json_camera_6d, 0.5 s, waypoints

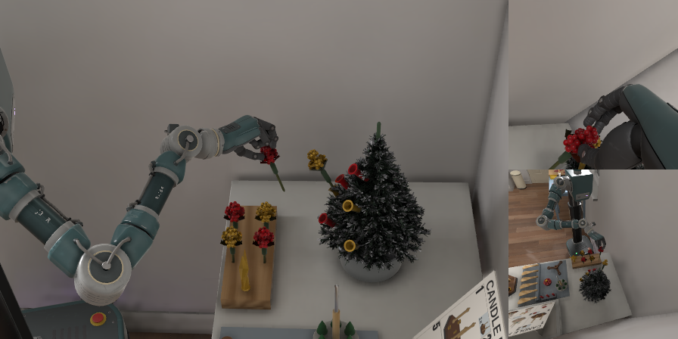R 23 -46 1839, 62 47 63, 58 -81 4, 21, tips 16 29 124, 24 65 125, 6 64 125, -10 41 56, -22 41 52. Camera 1530, -6 -71 -71
{"arm": {"position": [0.023, -0.046, 1.839], "rotation": [-0.528, -0.345, 0.776, 0.584, -0.811, 0.037], "gripper": 0.021, "thumb": [0.016, 0.029, 0.124], "index": [0.024, 0.065, 0.125], "middle": [0.006, 0.064, 0.125], "ring": [-0.010, 0.041, 0.056], "little": [-0.022, 0.041, 0.052]}}

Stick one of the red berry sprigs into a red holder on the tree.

{"arm": {"position": [0.056, -0.088, 1.762], "rotation": [-0.550, 0.005, 0.835, 0.349, -0.907, 0.235], "gripper": 0.004, "thumb": [0.016, 0.038, 0.121], "index": [0.023, 0.060, 0.123], "middle": [0.006, 0.059, 0.124], "ring": [-0.011, 0.042, 0.056], "little": [-0.021, 0.041, 0.051]}}
